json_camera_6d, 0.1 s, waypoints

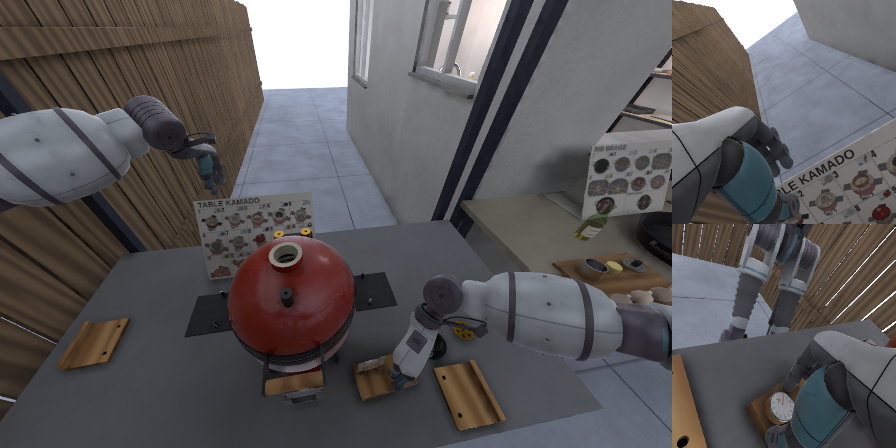R 183 389 597, 0 75 67, -72 46 -52, 33, tips 21 21 153, 21 95 155, 9 55 93. L -387 -127 718, 0 75 66, 18 65 -74, 34, tips 22 -31 153, 34 -85 154, 9 -85 154. Base. Head 12 41. Camera 730, 0 -75 -66
{"right": {"position": [0.183, 0.389, 0.597], "rotation": [0.695, 0.481, -0.534, -0.719, 0.460, -0.521], "gripper": 0.033, "thumb": [0.021, 0.021, 0.153], "index": [0.021, 0.095, 0.155], "middle": [0.009, 0.055, 0.093]}, "left": {"position": [-0.387, -0.127, 0.718], "rotation": [0.984, -0.118, 0.136, 0.181, 0.648, -0.740], "gripper": 0.034, "thumb": [0.022, -0.031, 0.153], "index": [0.034, -0.085, 0.154], "middle": [0.009, -0.085, 0.154]}, "base": [0.000, 0.000, 0.000], "head": [0.201, 0.721]}

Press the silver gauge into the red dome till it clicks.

{"right": {"position": [0.183, 0.389, 0.597], "rotation": [0.694, 0.482, -0.534, -0.720, 0.461, -0.519], "gripper": 0.029, "thumb": [0.021, 0.026, 0.153], "index": [0.021, 0.092, 0.155], "middle": [0.009, 0.055, 0.093]}, "left": {"position": [-0.387, -0.127, 0.718], "rotation": [0.986, -0.106, 0.127, 0.166, 0.648, -0.743], "gripper": 0.033, "thumb": [0.022, -0.031, 0.153], "index": [0.033, -0.085, 0.154], "middle": [0.009, -0.085, 0.154]}, "base": [0.000, 0.000, 0.000], "head": [0.199, 0.721]}
